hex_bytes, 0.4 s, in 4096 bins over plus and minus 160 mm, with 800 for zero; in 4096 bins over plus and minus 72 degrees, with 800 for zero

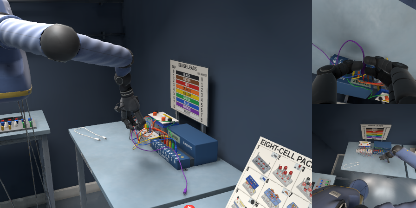R -108 508 1489, 18 97 14, -66 1 75, 1, tips 0 -14 159, 15 8 160, -15 12 161. Base. Camera 690, -1 25 97, 100 2 0

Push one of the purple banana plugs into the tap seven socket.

700A547BF75C6EEBE3FFF800800800800800800800800800800800800
